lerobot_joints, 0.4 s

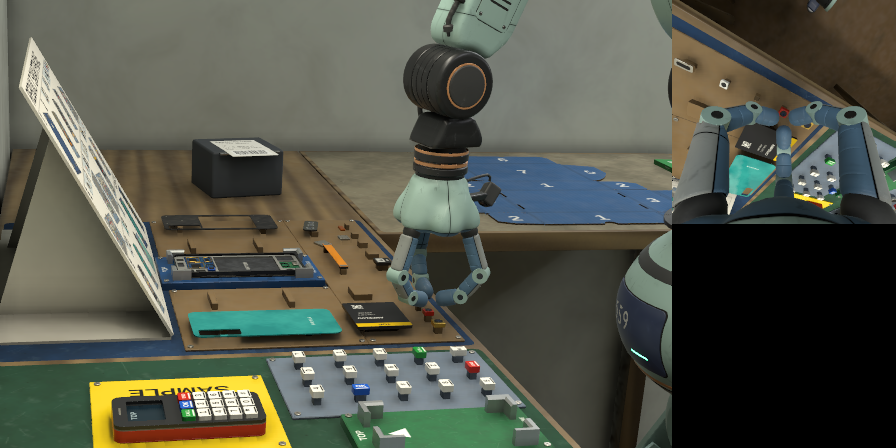R joints -15 22 127 -6 24 -76, 352 102 23, 0 0 -100, -11 99 0, 13, tips 0 -15 133, 13 7 133, -13 7 133. Torso joints 274. Base. Camera 622 1274 435, -13 -96 -26, -99 12 6
{"j1.pos": -15.5, "j2.pos": 21.6, "j3.pos": 126.7, "j4.pos": -5.7, "j5.pos": 24.2, "j6.pos": -75.6, "grip.pos": 9, "thumb_x.pos": 0.0, "thumb_y.pos": -14.8, "thumb_z.pos": 132.5, "index_x.pos": 12.9, "index_y.pos": 7.3, "index_z.pos": 132.5, "middle_x.pos": -12.7, "middle_y.pos": 7.1, "middle_z.pos": 132.9, "t1.pos": 273.9, "forward.pos": 0.0, "left.pos": 0.0, "turn_left.pos": 0.0}

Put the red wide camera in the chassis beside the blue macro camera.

{"j1.pos": -15.4, "j2.pos": 23.1, "j3.pos": 126.9, "j4.pos": -6.2, "j5.pos": 22.4, "j6.pos": -75.1, "grip.pos": 10, "thumb_x.pos": 0.0, "thumb_y.pos": -14.8, "thumb_z.pos": 132.6, "index_x.pos": 13.3, "index_y.pos": 7.1, "index_z.pos": 132.9, "middle_x.pos": -13.0, "middle_y.pos": 7.1, "middle_z.pos": 133.1, "t1.pos": 274.0, "forward.pos": 0.0, "left.pos": 0.0, "turn_left.pos": 0.0}
